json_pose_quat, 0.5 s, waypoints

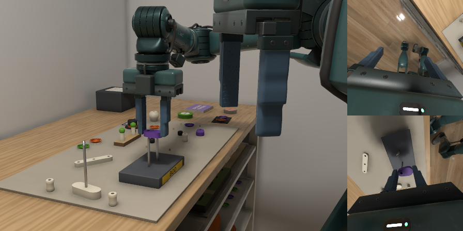R 412 -188 961, 0 0 -100, -86 50 0, 39. L 349 182 1085, 0 0 -100, 0 -100 0, 110. Base. Camera 471 535 1165, -13 -96 -24, -99 14 0
{"right": {"position": [0.412, -0.188, 0.961], "rotation": [0.001, -0.499, 0.867, 0.000], "gripper": 0.039}, "left": {"position": [0.349, 0.182, 1.085], "rotation": [0.000, 1.000, 0.000, 0.000], "gripper": 0.110}, "base": [0.000, 0.000, 0.000]}

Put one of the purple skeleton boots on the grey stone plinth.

{"right": {"position": [0.412, -0.188, 0.953], "rotation": [0.002, -0.498, 0.867, 0.000], "gripper": 0.031}, "left": {"position": [0.348, 0.182, 1.085]}}
